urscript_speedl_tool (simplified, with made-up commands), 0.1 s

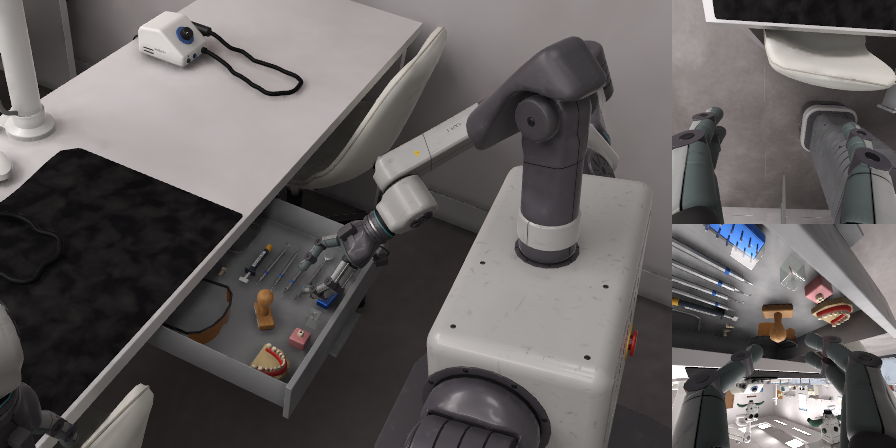R 60 978 948, -70 70 -16, 24 2 -97, 46, tips 0 -32 146, 12 31 147, -12 31 146. L -235 699 355, 0 100 0, 43 0 90, 126, tips 0 75 145, 12 -74 147, -12 -74 147. Camera 1097, 7 66 75, 99 -11 0

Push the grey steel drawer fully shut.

right: speedl(in_tool([0.038, 0.056, -0.044, 0.04, -0.21, 0.15]), a=5)
right: rq_move(161)
right: set_thumb([0.000, 0.000, 0.000])
right: set_index([0.000, 0.000, 0.000])
right: set_middle([0.000, 0.000, 0.000])
left: speedl(in_tool([0.012, -0.001, 0.005, 0.00, 0.00, 0.00]), a=5)
left: rq_move(0)
left: set_thumb([0.000, 0.000, 0.000])
left: set_index([0.000, 0.000, 0.000])
left: set_middle([0.000, 0.000, 0.000])
